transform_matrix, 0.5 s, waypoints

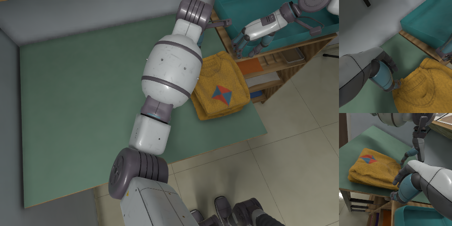R 625 -219 106, -2 6 -100, 32 94 5, 25, tips 22 35 153, 30 81 154, 6 80 154. L 717 -43 86, -20 -5 -98, -95 25 18, 32, tips 21 -32 153, 30 -84 155, 6 -85 155. Base. Camera 259 241 721, 35 -15 -93, -34 -94 2
right matrix: -0.946 0.324 -0.020 0.625 0.322 0.945 0.057 -0.219 0.037 0.047 -0.998 0.106; gripper: 0.025; thumb: 0.022 0.035 0.153; index: 0.030 0.081 0.154; middle: 0.006 0.080 0.154
left matrix: -0.235 -0.952 -0.198 0.717 -0.967 0.249 -0.048 -0.043 0.095 0.180 -0.979 0.086; gripper: 0.032; thumb: 0.021 -0.032 0.153; index: 0.030 -0.084 0.155; middle: 0.006 -0.085 0.155
base: 0.000 0.000 0.000

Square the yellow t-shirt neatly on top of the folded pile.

right matrix: -0.994 0.106 0.000 0.612 0.106 0.992 0.065 -0.225 0.007 0.064 -0.998 0.106; gripper: 0.024; middle: 0.006 0.081 0.154
left matrix: -0.233 -0.950 -0.207 0.721 -0.967 0.249 -0.053 -0.049 0.102 0.188 -0.977 0.070; gripper: 0.033; index: 0.030 -0.083 0.154; middle: 0.005 -0.084 0.155
